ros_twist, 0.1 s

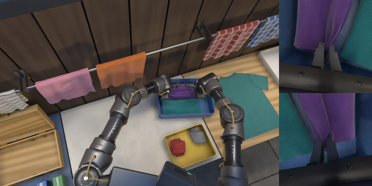R 712 -174 44, 20 5 -98, 95 24 21, 8. L 664 24 45, 23 -7 -97, -95 -24 -21, 8. Camera 82 77 1284, 41 8 -91, 20 -98 0

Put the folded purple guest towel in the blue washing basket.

right_twist: {linear: {x: 0.002, y: -0.001, z: -0.012}, angular: {x: -0.01, y: 0.08, z: 0.00}}
right_gripper: {position: 0.005}
left_twist: {linear: {x: 0.001, y: -0.002, z: -0.011}, angular: {x: -0.01, y: 0.04, z: 0.00}}
left_gripper: {position: 0.004}
